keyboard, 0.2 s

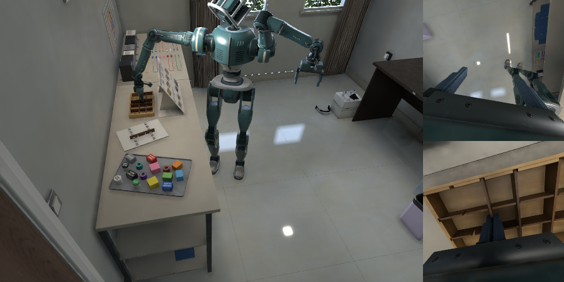R -530 1150 1707, 1 100 1, 18 0 -98, 3. L 533 768 1307, 0 100 0, -97 0 24, 110. Base. Camera 1984, 0 68 73, 100 0 0

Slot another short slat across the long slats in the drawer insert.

R> f2 x3
